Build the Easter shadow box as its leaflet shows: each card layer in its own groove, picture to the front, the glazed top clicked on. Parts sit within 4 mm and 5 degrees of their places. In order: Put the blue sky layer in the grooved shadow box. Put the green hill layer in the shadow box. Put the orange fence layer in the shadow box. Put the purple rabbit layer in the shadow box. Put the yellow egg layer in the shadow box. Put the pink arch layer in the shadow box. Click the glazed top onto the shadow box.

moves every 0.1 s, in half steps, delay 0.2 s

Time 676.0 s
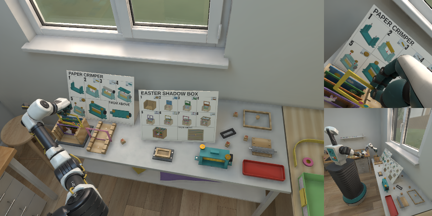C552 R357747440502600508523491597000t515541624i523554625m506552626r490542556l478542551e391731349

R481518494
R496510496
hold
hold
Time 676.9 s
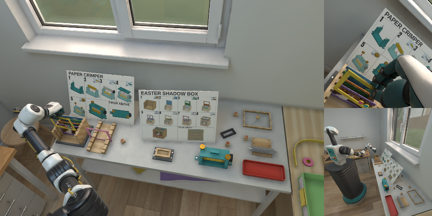C552 R351751438501600509520491598000t515541624i523554625m506552626r490542556l478542551e389731347

R501500499
R500502497500498500500t500515495m500492496r500501500
R500504497
R500506497
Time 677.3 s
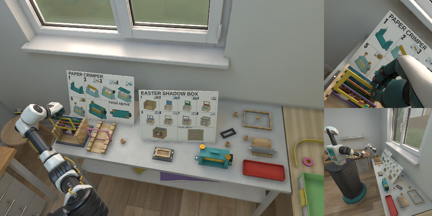C552 R351752438501600508516492598000t515541624i523554625m506552626r490542556l478542551e390732347

R500508497
R500508497
R500504497
hold
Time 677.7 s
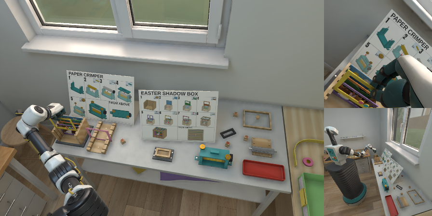C552 R351754438501600508515492598000t515541625i523554625m507552626r490543556l478542551e390732347

hold
hold
R500510494503502500500
R500524494506502500500
R500542492510502498500
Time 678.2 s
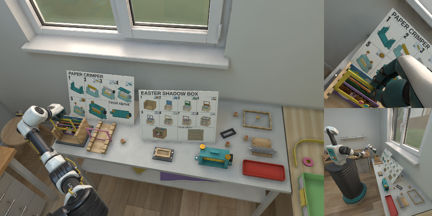C552 R351755438501600508515492598000t515541625i523554625m507552626r490543556l478542551e390733346

R500548492515500498500
R498556490517500497500
R498554493520500496500
R500550494517500497500
